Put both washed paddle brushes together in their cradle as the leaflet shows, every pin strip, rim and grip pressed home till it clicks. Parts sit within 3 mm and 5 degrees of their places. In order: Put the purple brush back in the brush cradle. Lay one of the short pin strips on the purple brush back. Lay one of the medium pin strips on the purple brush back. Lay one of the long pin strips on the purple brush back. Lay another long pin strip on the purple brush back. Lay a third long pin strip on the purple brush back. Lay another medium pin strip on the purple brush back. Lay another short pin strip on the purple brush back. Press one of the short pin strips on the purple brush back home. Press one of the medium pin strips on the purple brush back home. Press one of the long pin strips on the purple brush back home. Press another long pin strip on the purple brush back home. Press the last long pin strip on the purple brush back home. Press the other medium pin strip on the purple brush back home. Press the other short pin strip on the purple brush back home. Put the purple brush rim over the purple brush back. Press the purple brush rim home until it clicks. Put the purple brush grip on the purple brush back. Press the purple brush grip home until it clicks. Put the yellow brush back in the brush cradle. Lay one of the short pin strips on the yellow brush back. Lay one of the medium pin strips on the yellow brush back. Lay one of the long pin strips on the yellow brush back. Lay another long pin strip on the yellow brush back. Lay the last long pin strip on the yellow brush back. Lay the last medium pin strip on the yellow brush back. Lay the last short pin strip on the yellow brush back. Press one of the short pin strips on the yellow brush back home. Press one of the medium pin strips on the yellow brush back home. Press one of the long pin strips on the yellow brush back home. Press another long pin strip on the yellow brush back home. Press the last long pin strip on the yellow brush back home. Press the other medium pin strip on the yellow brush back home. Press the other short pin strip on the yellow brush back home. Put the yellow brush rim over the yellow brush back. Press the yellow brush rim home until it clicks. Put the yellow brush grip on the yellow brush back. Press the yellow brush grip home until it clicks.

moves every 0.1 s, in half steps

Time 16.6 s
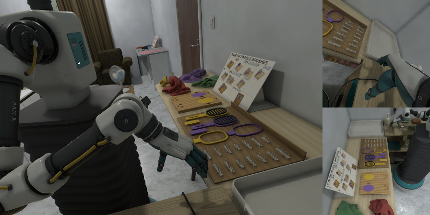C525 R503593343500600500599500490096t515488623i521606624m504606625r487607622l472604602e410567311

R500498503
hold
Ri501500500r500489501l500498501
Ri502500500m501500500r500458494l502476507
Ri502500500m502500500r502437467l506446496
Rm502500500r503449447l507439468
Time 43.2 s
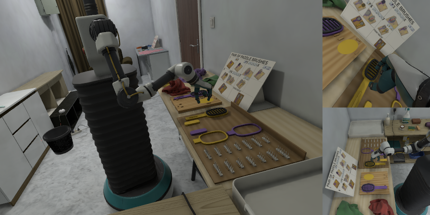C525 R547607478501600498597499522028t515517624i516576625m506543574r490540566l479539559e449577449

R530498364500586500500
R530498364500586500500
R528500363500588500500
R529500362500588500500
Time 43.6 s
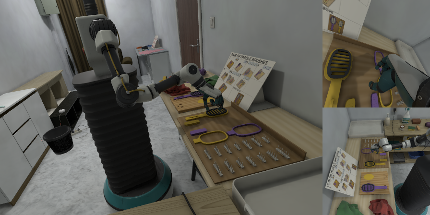C525 R553608453500600499595499470027t515518624i516576625m506543574r490540566l479539559e453570437

R529498362500588500500
R531498360500588500500
R528502363500586500500
R526508369499584502500
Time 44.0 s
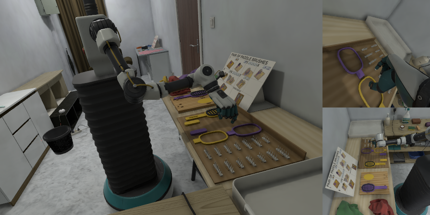C525 R560608421501600500555500416027t515518624i516576625m506543574r490540566l479539559e463564434

R522518386499574502500
R516532411500558500500
R508544440500540500500
R502546472499522502500
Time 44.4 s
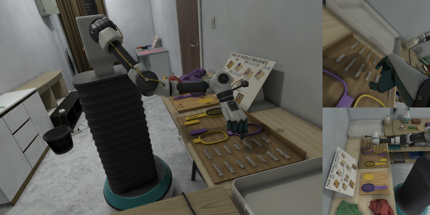C525 R564615403501600501521501402027t515518624i516576625m506543574r490540566l479539559e477560441

R498538496
R496526502497502500500
R495514504
hold
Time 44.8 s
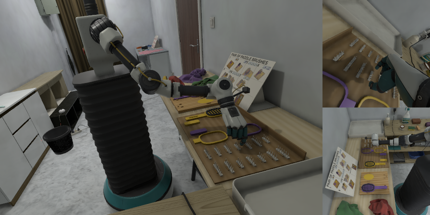C525 R564620403500600500519500402027t515518624i516576625m506543574r490540566l479539559e480561446

hold
hold
R497506498
R498514496500502500500
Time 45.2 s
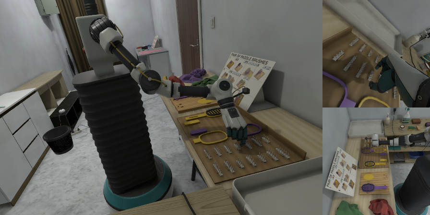C525 R564621403500600500519500402027t515518624i516576625m506543574r490540566l479539559e480561446

R500520497
R500518500
R497512500
hold
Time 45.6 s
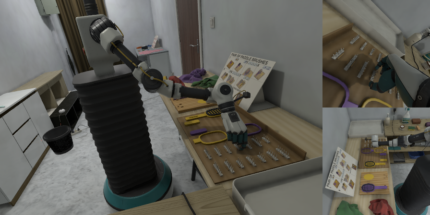C525 R564626402500600500518500402027t515518624i516576625m506543574r490540566l479539559e482560449

hold
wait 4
R497496500
R496496499500498500500t500505500i500496501
hold
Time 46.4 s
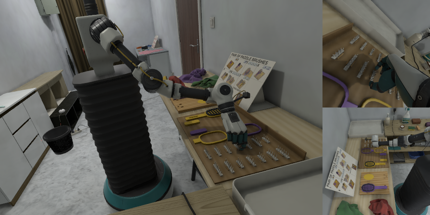C525 R564626402500600500519500402024t515520624i516575625m506543574r490540566l479539559e482561448

Ri500496500
R497494500t500504500i500494500
Rt499504500i499494500
Rt499504500
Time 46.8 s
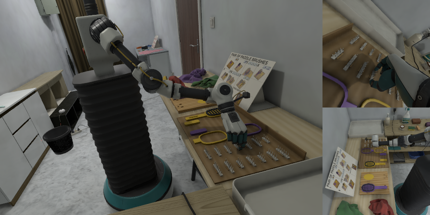C525 R564626402500600500519500402018t515523625i515570626m506543574r490540566l479539559e482561448

Rt500503499i500497499
Rt501508498i501492498m500500498r500500498l500500499
Rt502513496i502487496m500500497r500500497l501500497
Rt502514496i502486496m500500497
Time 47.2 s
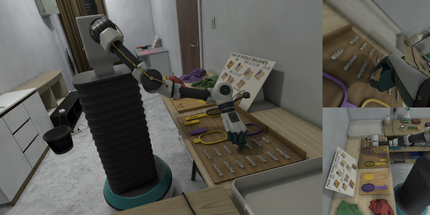C525 R564626402500600500519500402016t515525624i515569625m506543572r490540564l479539558e482561448

Rt501514497i502485496m500500497r500500497l501501497
Ri502486497m500500497r500500497l501500497
Rm500500497l500500498
Rt501515497m500500497r500500497l500500498
hold
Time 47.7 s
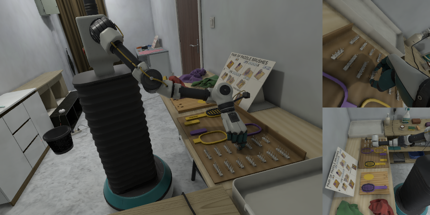C525 R564626402500600500519500402016t515525624i515569625m507543567r490540560l479539554e482561448

Rm500500497r500501497l500501498
R499488502
R498474503m500500497r500501498l500501498
R497454505500498500500
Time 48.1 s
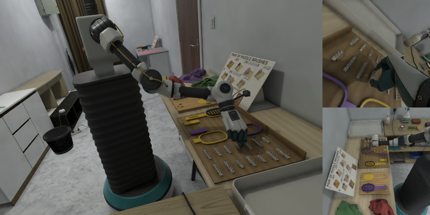C525 R564623402500600500519500402016t515525624i515569626m507543564r490541557l478541552e481561447

R495436511500494500500
R492430529500482500500m500501499r499501499l500501499
R488438558500464500500
R485452587500448500500
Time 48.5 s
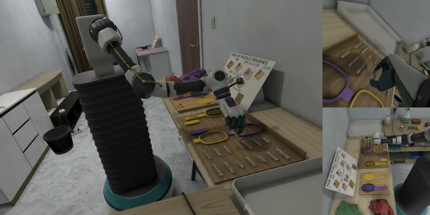C525 R563610410501600499536499407016t515525624i515569626m507544563r490542556l478542551e473562439

R481470614502432501500m500501499r500501499
R478484629502422501500
R477494636502418501500
R479498637502418501500
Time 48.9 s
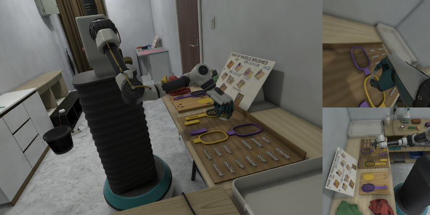C525 R558608436500600499579500438017t515525624i515569626m507545562r490543556l478542551e460566434

R479498640502416501500
R481498638501416498500
R481498638501416498500
R479500640502416501500
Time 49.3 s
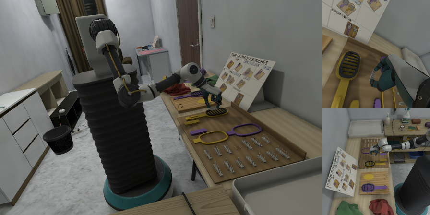C525 R555608460500600499599499486017t515525624i515569626m507545562r490543556l478542551e454572440

R481498638502416501500
R481498641503414500500
R482498639503416500500
R481498638501416498500
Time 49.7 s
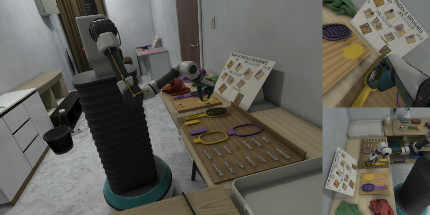C525 R550608491500600500587500550017t515525624i515569626m507545562r490543556l478542551e455578455

R481498638500416500500
R481498641502416501500
R480496643502416501500
R479496640502416501500
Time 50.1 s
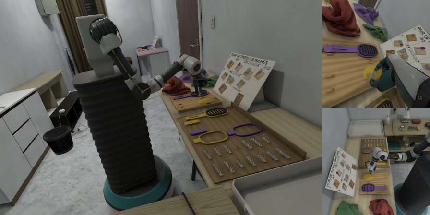C525 R546608516500600499551500586017t515525624i515569626m507545562r490543556l478542551e462579476

R480498635503418500500
R482502627501424498500
R483508608500434500500
R485514587500448500500
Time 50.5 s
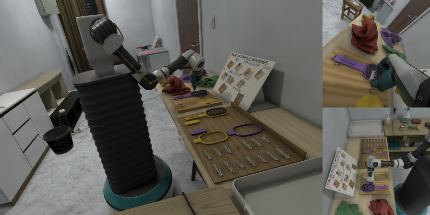C525 R542609541500600500499500600017t515525624i515569626m507545562r490543556l478542551e470573499

R488524555500466500500
R492528531500480500500
R496522512
R498512503
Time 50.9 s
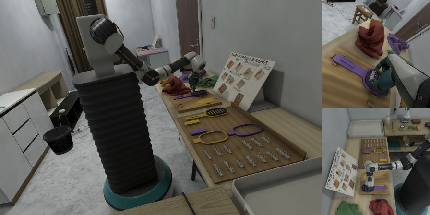C525 R541615549500600500482500598017t515525624i515569626m507545562r490543556l478542551e473569505

R497504500
hold
R498496503501500498500
hold
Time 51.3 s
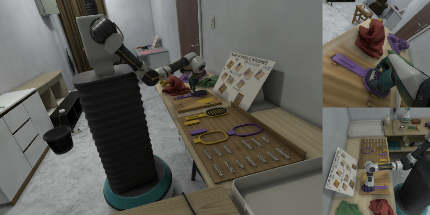C525 R541615549500600500482500598017t515525624i515569626m507545562r490543556l478542551e473570505

R497498500
R497500500
R499504502501500498500
R499506502
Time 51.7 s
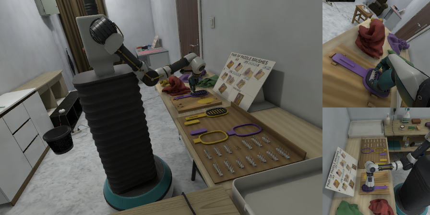C525 R541616550501600501482499598017t515525624i515569626m507545562r490543556l478542551e473570505

R497502500503500500500
R497498500
hold
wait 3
R499500502
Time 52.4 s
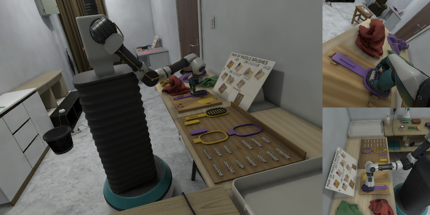C525 R541617550501600502482498598017t515525624i515569626m507545562r490543556l478542551e473570504

R498502503
R496502502
R496502502
R497504500
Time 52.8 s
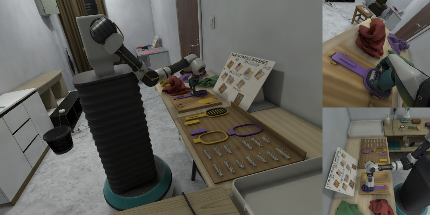C525 R541618550501600502482498598017t515525624i515569626m507545562r490543556l478542551e473570504

R499506502
R497504500
R497500500
hold
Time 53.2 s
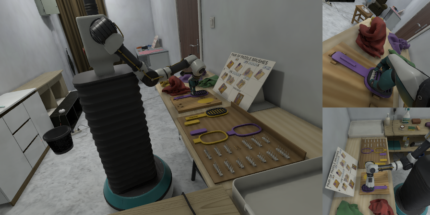C525 R541619550501600502482498598017t515525624i515569626m507545562r490543556l478542551e473570504

hold
R499498502t501507498i501492498
R499500502t500499500i500499500
Rt500498500i500502500
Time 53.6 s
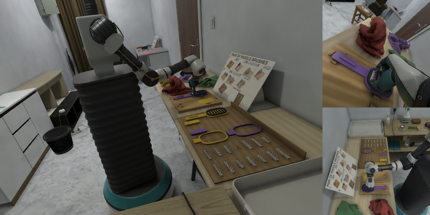C525 R541620550501600502482498598019t515523624i515569626m507545562r490543556l478542551e473570504

Rt500496500i500504500
Rt500495500i500506500m500499503r500499502l500499501
Rt500495500m500499506r500497503l501498505
R497496500t500497500r500498506l500499504
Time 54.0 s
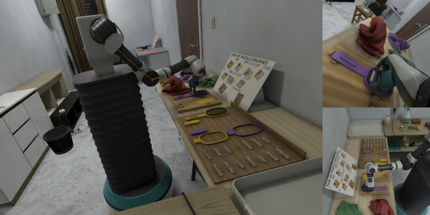C525 R541620550501600502482498598026t515518624i515575626m507544566r490540558l478540553e473570504

R497488500t500499500m500500506r500499504l501498504
R497474500m500500506r500500503l501499504
R497460493498504499500r500500502l501499504
R499446480498512499500m500500503r500500502
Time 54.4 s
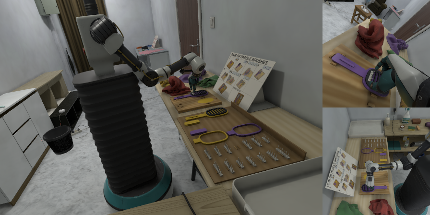C525 R541614549501600501484499599027t515518624i515576626m506544573r490540563l479539558e472570504

R501448450500530500500t500493500i500507500r500500502
R504464412500554500500r500500502l500500501
R506480381500570500500r500500502
R508490368500580500500t500498500
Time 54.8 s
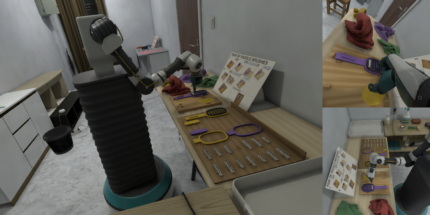C525 R543608530502600501523499597037t515511624i515582626m506544574r490540565l479539559e466577491

R510496365500582500500
R508498364499584502500
R508498364499582502500
R510498365500582500500
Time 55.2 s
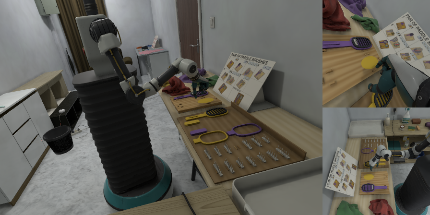C525 R545608505501600500568499573037t515511624i515582626m506544574r490540566l479539560e455580466

R509498367500582500500
R509498367500582500500
R510498365500584500500
R510498368500584500500
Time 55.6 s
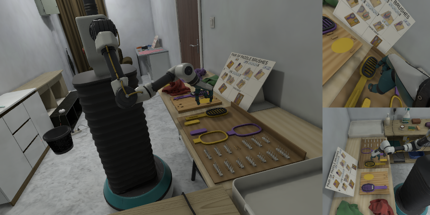C525 R547608477501600500597499523037t515511624i515582626m506544574r490540566l479539560e449575444

R510498365497584500500
R511498363497584500500
R510498365499582502500
R509500362499584502500
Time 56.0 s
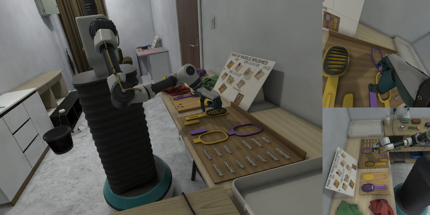C525 R550608445500600500591500459037t515511624i515582626m506544574r490540566l479539560e450566430

R511498360499586502500
R510498365498584499500
R510502368498582499500
R508508371499580502500
